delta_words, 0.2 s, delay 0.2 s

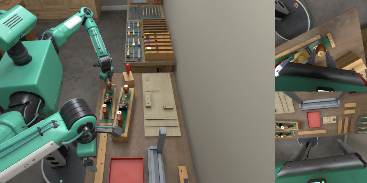R -151 593 251, 0 100 0, 12 0 -99, 110. L -234 1018 979, -1 100 0, 57 0 82, 33. Base. Camera 1116, -1 76 65, 100 1 0

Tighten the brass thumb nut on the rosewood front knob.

R right 0 L near 1 ccw 53 open 6 B500500500
